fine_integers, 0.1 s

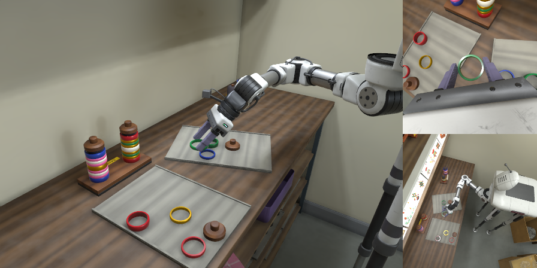R 686 261 125, 48 43 -77, 67 -75 0, 58. Base. Camera 241 943 588, 48 -74 -47, -83 -55 3
68563,26102,12541,-25637,-9748,-9274,5822,0,0,0

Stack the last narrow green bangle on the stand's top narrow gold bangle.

70211,20761,13541,-25885,-9329,-9365,5432,-7,9,-1
